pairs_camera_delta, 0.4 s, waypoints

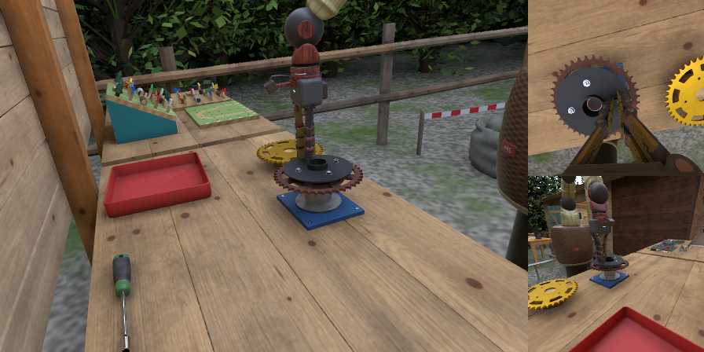R 106 -59 852, 8 91 41, -20 -39 90, 7. Base. Camera 435, -8 -91 -41

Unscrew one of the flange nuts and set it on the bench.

position x=+0 y=+0 z=+0 rotation rx=-1.6 ry=-15.6 rz=-6.7 grip=-7 | base forward=+0 left=+0 turn_left=+0.0
